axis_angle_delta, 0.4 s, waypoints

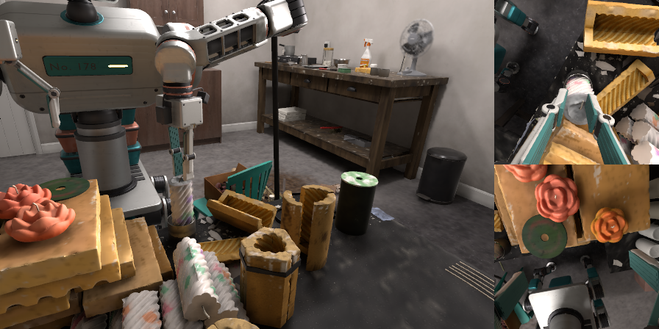R 509 -161 916, 0 0 -100, 0 -100 0, 144. L 496 157 778, 0 0 -100, 94 33 0, 30. Camera 1162 -22 1071, -82 44 -38, 46 89 2

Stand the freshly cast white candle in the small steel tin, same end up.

right position: 0.0 0.0 0.1
left position: -0.1 0.2 2.6; rotation: -0.33 -0.32 0.89 0.1; gripper: 4.6
